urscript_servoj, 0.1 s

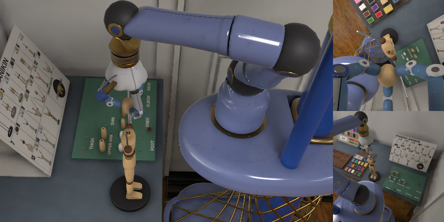R joints -99 41 -109 116 38 83 40, 366 119 395, -2 0 -100, 48 -88 -1, 28, tips 0 -24 132, 18 10 132, -19 10 132. Torso joints 590. Base. Camera 315 808 1160, -4 -66 -75, -100 1 5
servoj([-1.7321, 0.7111, -1.8971, 2.0178, 0.6694, 1.4506, 0.7008])
rq_move(205)
set_thumb([0.000, -0.024, 0.132])
set_index([0.018, 0.010, 0.132])
set_middle([-0.019, 0.010, 0.132])
set_torso([0.590])
set_base([0.000, 0.000, 0.0000])

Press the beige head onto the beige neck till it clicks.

servoj([-1.7121, 0.7254, -1.8295, 2.0844, 0.7198, 1.3644, 0.6802])
rq_move(232)
set_thumb([0.000, -0.018, 0.129])
set_index([0.010, 0.003, 0.127])
set_middle([-0.009, 0.004, 0.127])
